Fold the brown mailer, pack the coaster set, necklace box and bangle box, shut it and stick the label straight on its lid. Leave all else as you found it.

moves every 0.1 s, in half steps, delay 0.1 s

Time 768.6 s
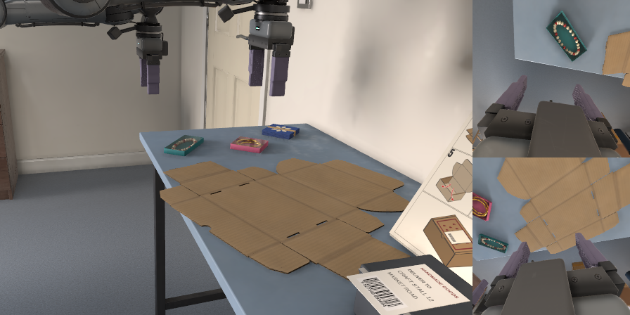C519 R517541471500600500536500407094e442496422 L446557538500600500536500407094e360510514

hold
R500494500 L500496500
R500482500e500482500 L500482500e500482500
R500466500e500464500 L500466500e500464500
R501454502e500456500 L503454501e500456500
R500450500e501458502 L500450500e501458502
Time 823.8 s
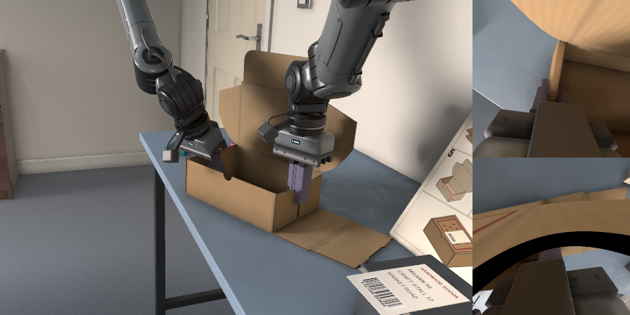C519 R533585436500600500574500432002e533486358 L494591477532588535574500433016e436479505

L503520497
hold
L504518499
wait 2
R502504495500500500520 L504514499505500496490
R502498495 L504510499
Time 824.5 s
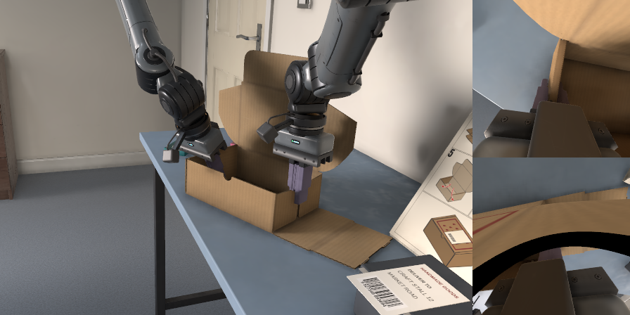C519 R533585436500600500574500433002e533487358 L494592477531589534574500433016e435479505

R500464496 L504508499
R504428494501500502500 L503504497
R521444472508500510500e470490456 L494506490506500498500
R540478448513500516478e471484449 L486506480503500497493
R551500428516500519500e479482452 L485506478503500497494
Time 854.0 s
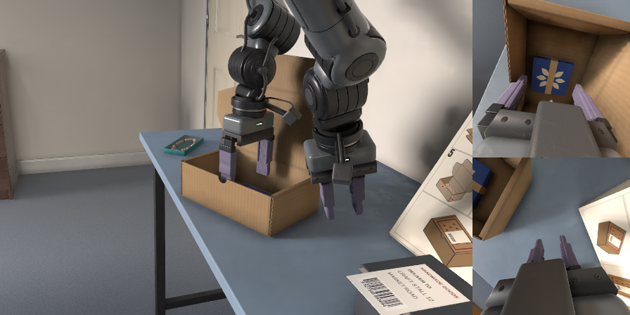C519 R548577411523594525597476501033e494467345 L509579453501600500567500574094e505471516

L438462555501496502500
L427482565501472502500
L423494567500446500500
L420500566500434500500e460526574
L422502565500434500500
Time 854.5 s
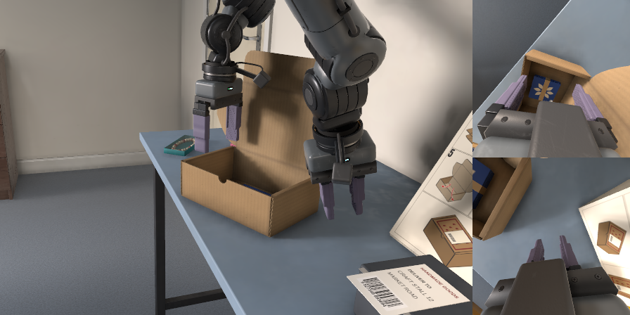C519 R547577411523594525597476501033e494467345 L492569467501600500550500586094e503471536

L424502564501434502500
L423502567501434502500
L426500568500434500500
L431500570500434500500
L443502578500434500500
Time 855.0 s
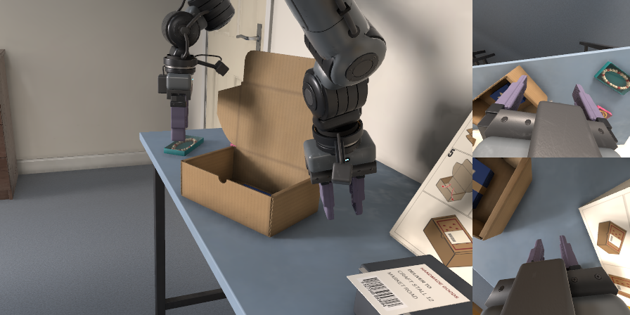C519 R547577411523594525597476501033e494467345 L471569485500600500488500599094e488477557

L457504588500434500500
L482504595500434500500
L504506597500434500500e448442587
L519506598500434500500
L525506596500436500500
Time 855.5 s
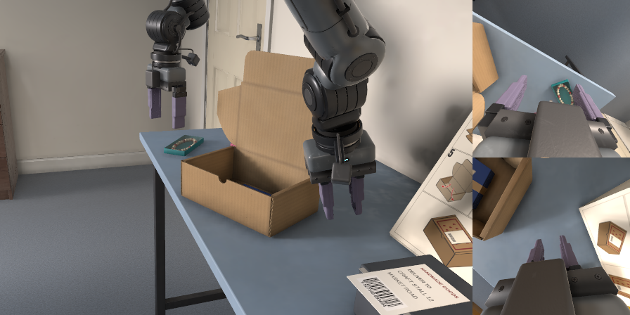C519 R547577411523594525597476501033e494467345 L462570510500600500430500572094e470468582

L525510596500440500500
L525518591499448498500
L520538567499470498500
L512556541
L505544517
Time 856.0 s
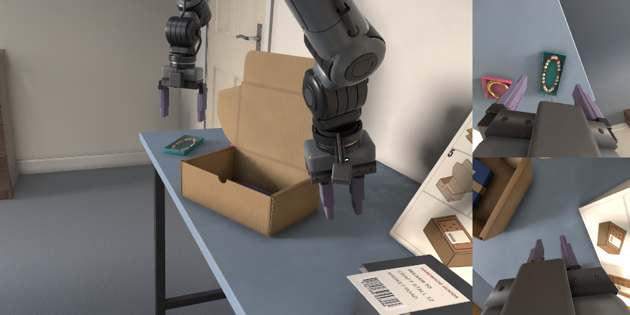C519 R547577412523594525597476501033e494467345 L469575535501600500404500530094e459456594

L500520506
L500508504
hold
hold
hold
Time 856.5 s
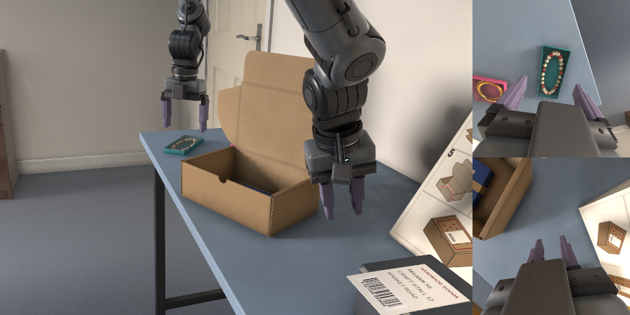C519 R547577411523594525597476501033e494467345 L470582537501600500405501530094e459458593

L502522499499498503500e513512489
L502548499e517526478
L502558499e513534473
L497552499
L500530500
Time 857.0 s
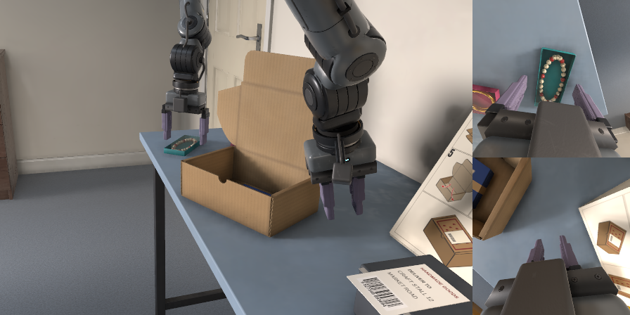C519 R547577411523594525597476501033e494467345 L470592537499600500404499529094e462463589

hold
L500500500
L500500500500500500460
L500500500500500500460
L500500500500500500460
hold
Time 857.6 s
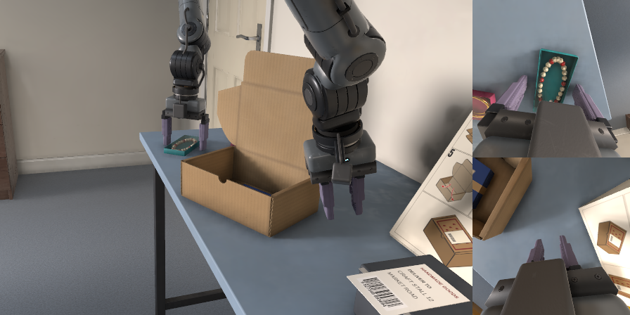C519 R547577411523594525597476501033e494467345 L470594537499600500404500529094e462465587

hold
L500500500500500500460
L500500500500500500460
L500500500500500500490
L500500500500500500490
L500500500500500500490
L500500500500500500490
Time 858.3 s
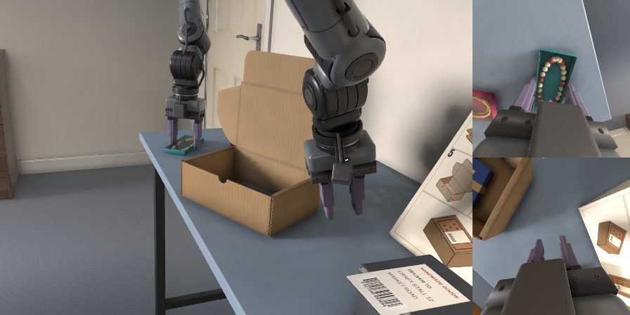C519 R547577411523594525597476501033e494467345 L470594537499600500404499529058e462466587

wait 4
L500454500
L501410497500502500500
L499398492500508500500
L493408472500520500500
L484432442500538500500e519492499
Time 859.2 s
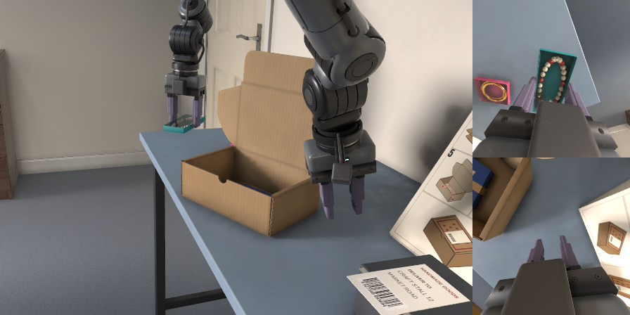C519 R547577412523594525597476501033e494467345 L469576535500600500406500534058e459457594

L477460414500552500500
L476480400500558500500
L473494399500560500500
L479500398500558500500
L488500397500558500500e561562409
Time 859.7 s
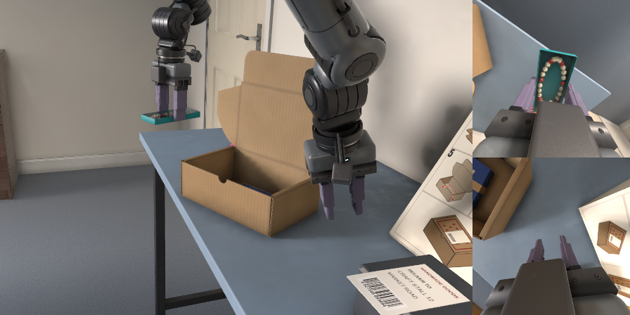C519 R547577411523594525597476501033e494467345 L463568511500600500434500576058e469464586

L511500401500560500500
L536502406500560500500
L557502415500558500500
L570502425500558500500
L576504431501558502500
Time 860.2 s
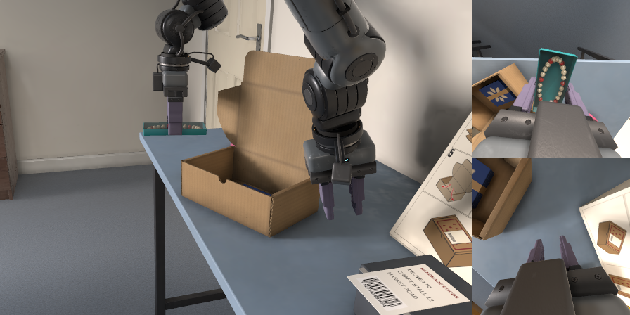C519 R547577411523594525597476501033e494467345 L471569485500600499486501599058e486477560

L579502433500558500500
L581502432500558500500
L579502433500558500500
L581502432499558498500
L579502433497556499500
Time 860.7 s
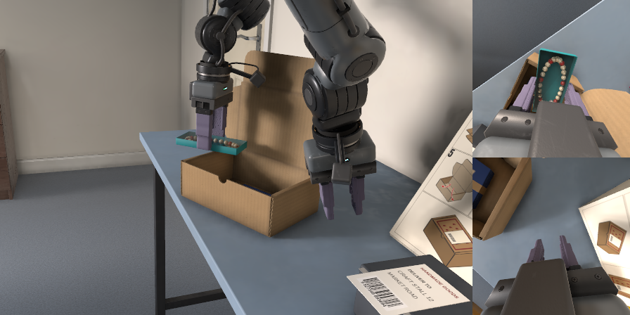C519 R547577411523594525597476501033e494467345 L493570466499600500542500591058e501473537

L572502437498542501500
L565502447500528500500
L544500464499516498500
L521500483499506498500
L507500495500502500500
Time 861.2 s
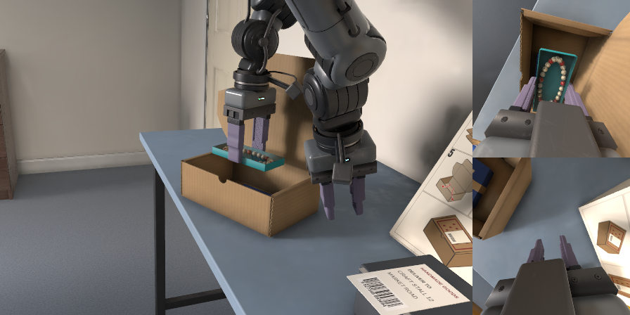C519 R548577411523594525597476501033e494467345 L510570452500600500567500574058e508467519

hold
hold
hold
L500522500
L500542500
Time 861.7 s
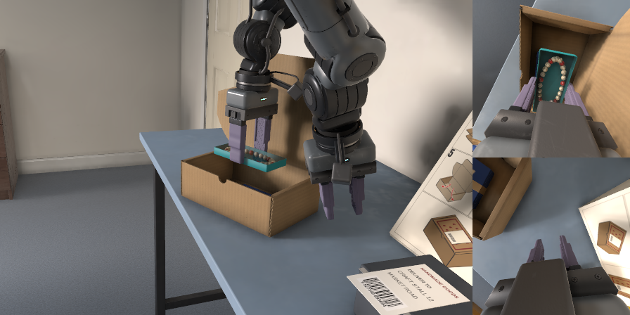C519 R547577411523594525597476501033e494467345 L510571452499600500567501574058e508467518

L498548501
L498548501
L500548500
L499544498
L500538500
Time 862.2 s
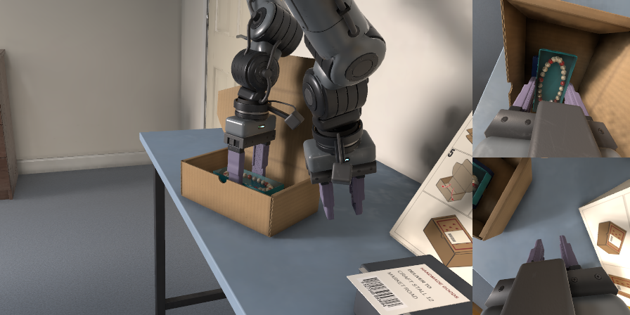C519 R547577411523594525597476501033e494467345 L510585452499600500567501574058e504472513

L500528500499500498516
L500514500
L500504500500500500500
hold
hold
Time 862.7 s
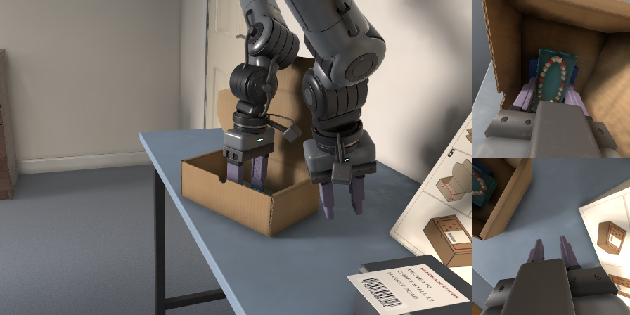C519 R547577411523594525597476501033e494467345 L510590452500600500567500574063e501474510

hold
hold
hold
L501456502
L497412503
L484408519
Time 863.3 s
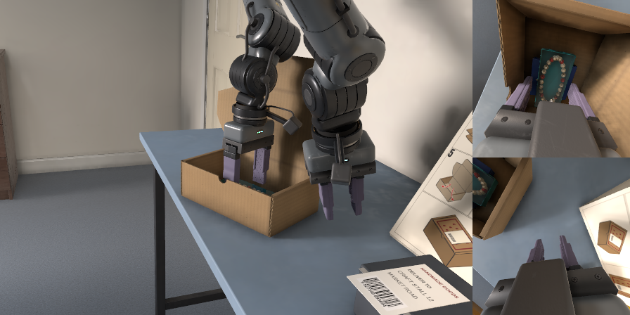C519 R547577411523594525597476501033e494467345 L510583452500600500567501574074e503473512

L460426535
L437454553
L426480563501498502520e496498566
L428494563501482502500e486508563
L434498556500464500500
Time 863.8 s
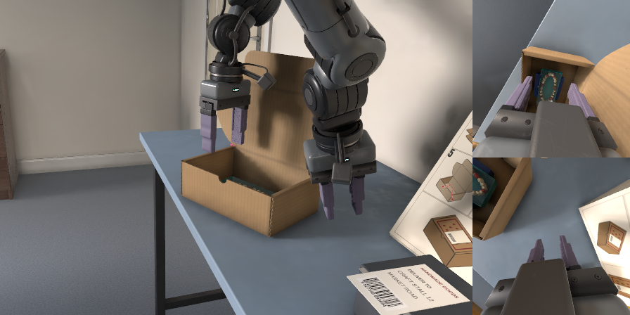C519 R547577411523594525597476501033e494467345 L496569464500600500565501576074e507468530

L438500550500448500500
L443500546501438502500
L447502546501432502500
L447502546500430500500
L445500545500430500500
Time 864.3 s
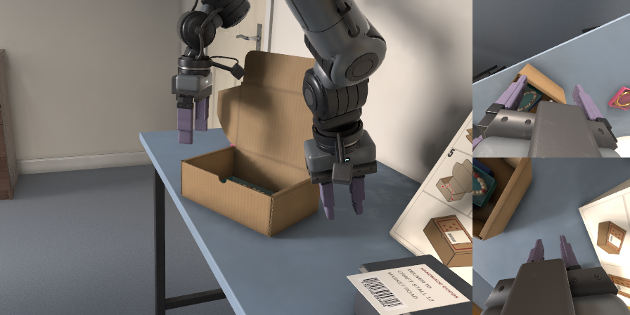C519 R548577411523594525597476501033e494467345 L480569478500600499515501599094e497474547

L447500545501430502500
L450500548501432502500
L456500552502432499500
L467502558502432499500e446490566
L486502563500430500500e452476570
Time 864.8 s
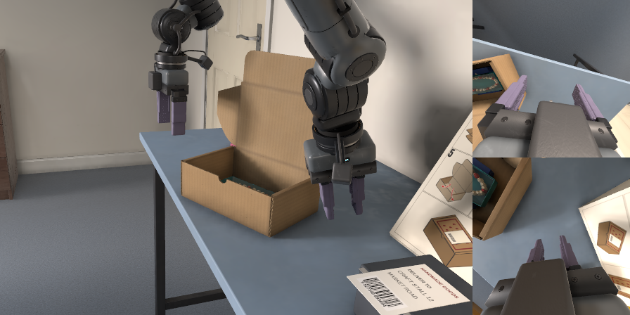C519 R547577411523594525597476501033e494467345 L466569492500600500450500587094e481478564

L512502564500430500500
L532502559500432500500
L544504552500432500500
L551504547500432500500
L552502546500432500500
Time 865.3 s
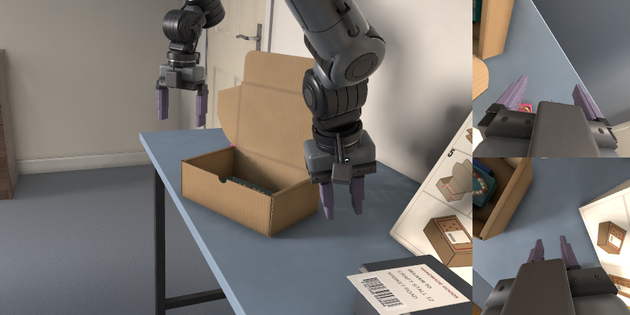C519 R547577411523594525597476501033e494467345 L473569508500600500407500537094e469471580

L552502546500432500500
L552504546500432500500e492482518
L552504546500430500500
L554502545500430500500
L547502544500436500500
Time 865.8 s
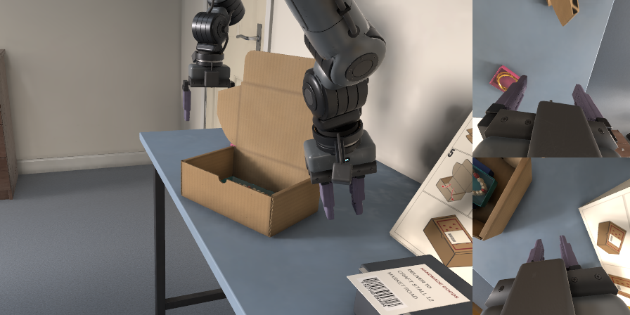C519 R548577411523594525597476501033e494467345 L487570521500600500404500471094e465466586

L529502525500462500500
L509500507500488500500
hold
hold
L523502521500472500500
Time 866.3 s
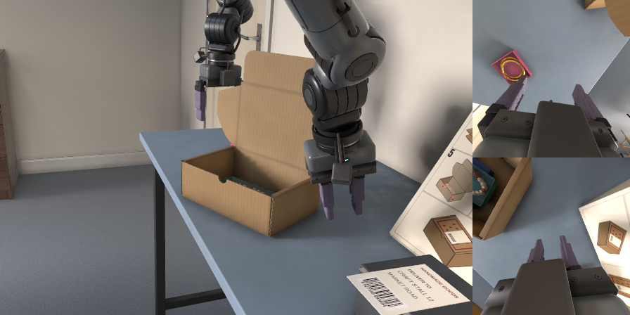C519 R547577411523594525597476501033e494467345 L493570525500600500414500449094e464465587

L546502540500442500500
L553502548500432500500
L552504546500432500500
L555508547501442502500
L556514549500454500500
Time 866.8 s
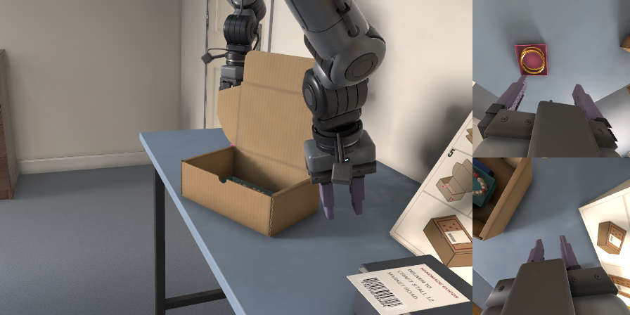C519 R547577411523594525597476501033e494467345 L505571536500600500453500412094e463465588

L546536540500474500500e517506489
L531554529
L518542514
L507522506
hold
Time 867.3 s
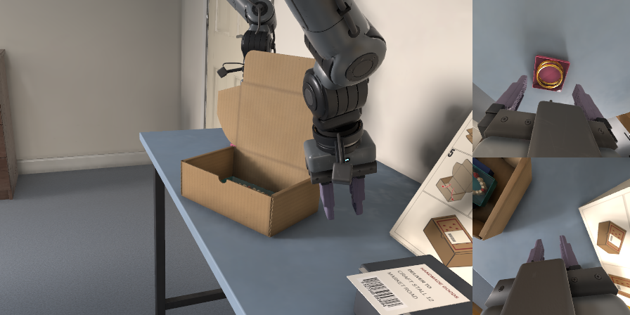C519 R547577411523594525597476501033e494467345 L514581544499600499468499405094e467467584

hold
hold
L499526503
L497552503500502500500
L496560500
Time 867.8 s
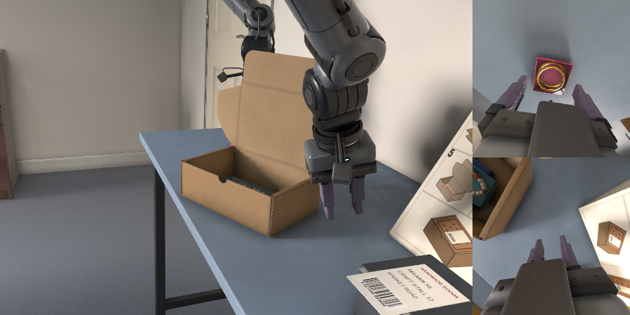C519 R548577411523594525597476501033e494467345 L514586545499600500468499405094e468469582

L500554500
L500532500
hold
hold
L501500502502500499460
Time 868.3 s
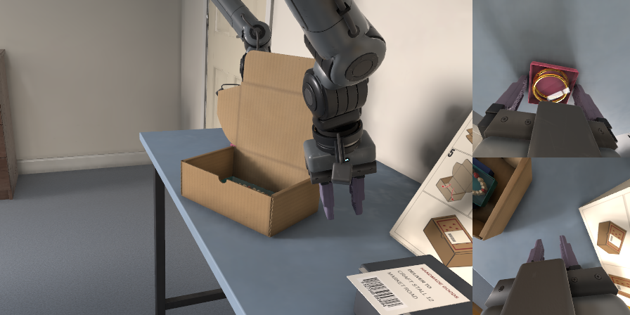C519 R547577411523594525597476501033e494467345 L514595545499600499467499406094e469474577

L500500500500500500460
L499500498500500500460
hold
hold
L500500500500500500460
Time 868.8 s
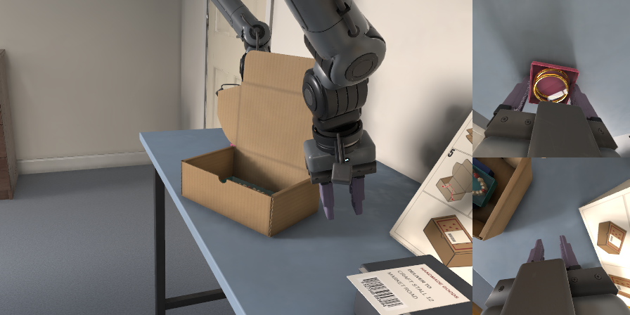C519 R547577411523594525597476501033e494467345 L514595545499600500467500406079e469474577

L500500500500500500490
L500500500500500500490
L500500500500500500490
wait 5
L500454500
L499408498
L491394495e487452548
L475404480498498501500e486458540
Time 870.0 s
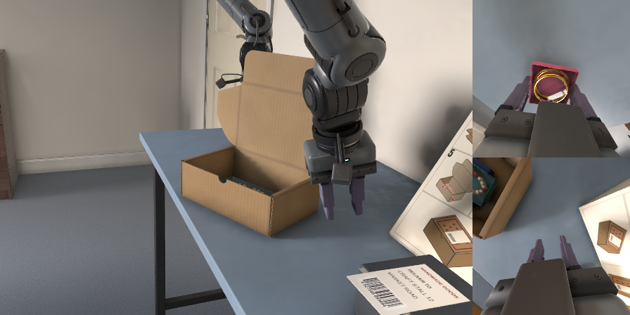C519 R547577411523594525597476501033e494467345 L514585545500600500467500406077e467470582

L451434457498488501500e480478525
L431462439501476502500
L420484428501470502500
L420496426500470500500
L420500428500472500500
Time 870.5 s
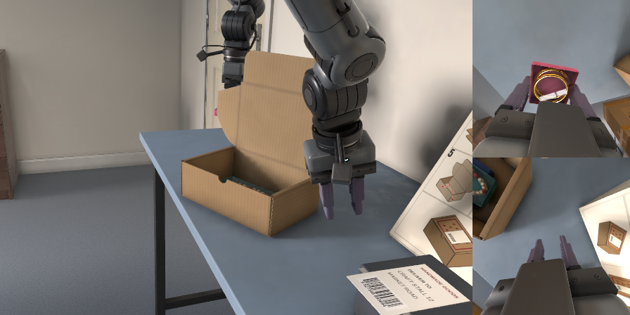C519 R547577411523594525597476501033e494467345 L500569532500600500482500402077e461466588

L420498428500472500500
L420498428500472500500
L420500426498472501500
L421500426498470501500e473534470
L428500425500470500500e476538462
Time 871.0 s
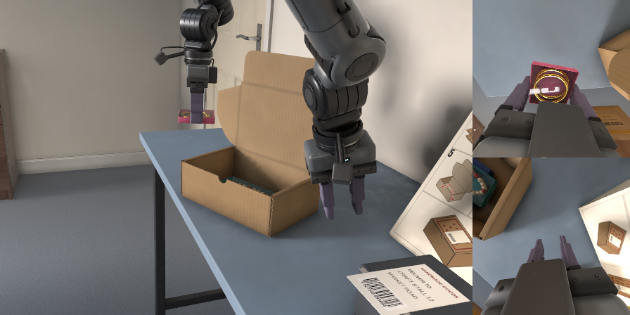C519 R547577411523594525597476501033e494467345 L477568512500600500510500400077e453475582

L452500416500472500500
L481502407500472500500
L524502409500472500500
L560502416500472500500e472564386
L578502426500472500500e459556379
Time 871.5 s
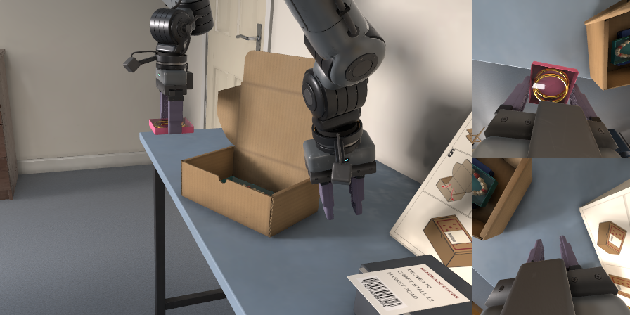C519 R547577411523594525597476501033e494467345 L469569489500600499537500407077e447489564

L578504431500470500500e467542382
L579504433502470499500e503526398
L583502433502472499500e537514414
L587500431499472498500
L583502431499472498500
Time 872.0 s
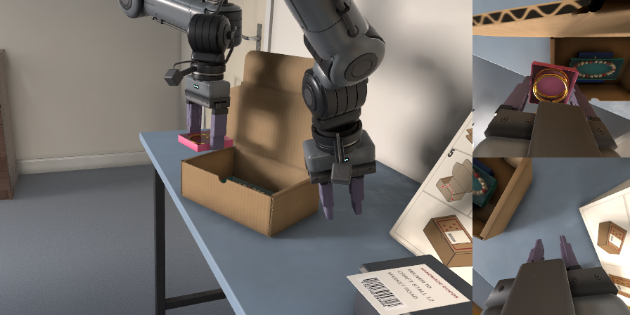C519 R547577411523594525597476501033e494467345 L490570469499600500562501421077e445499533

L576502436500480500500
L567502441500490500500
L545502461499496498500
L521500483499498498500
L507500497
